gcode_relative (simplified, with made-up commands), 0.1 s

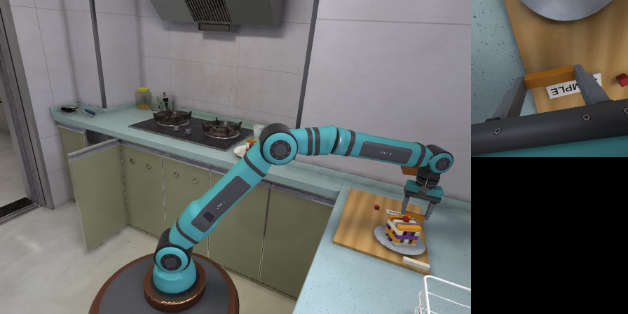R 434 -830 445, -1 0 -100, -1 100 0, 68. Base. Camera -697 -561 1030, 85 36 -39, 41 -91 6

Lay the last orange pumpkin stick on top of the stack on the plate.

G91 G1 X5.2 Y17.9 Z12.5 A0.0 B0.0 C-3.3 S65.8
